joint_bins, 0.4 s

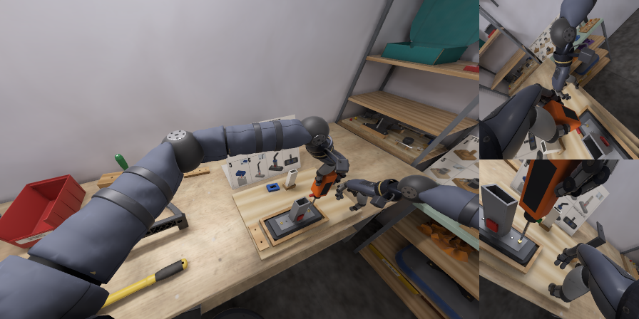R joints 89 73 -109 100 88 -34 -3, 537 -350 119, 0 0 -100, 86 50 0, 38, tips 15 20 124, 24 73 126, 6 74 125, -10 40 66, -21 39 60. L joints 89 -5 -86 71 83 -56 6, 516 -226 248, 2 -1 -100, -33 94 -1, 35, tips 16 -20 125, 22 -71 126, 5 -71 125, -12 -70 122, -28 -67 109. Torso joints 807. Base. Head 7 41. Camera 134 10 647, 75 10 -66, 13 -99 0

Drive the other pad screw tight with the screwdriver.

128 128 128 128 128 128 128 101 128 128 128 128 128 128 128 128 128 128 128 128 128 128 128 126 129 127 128 127 129 127 54 128 128 128 128 128 128 128 128 128 128 128 128 128 128 128 128 128 128 128 128 128
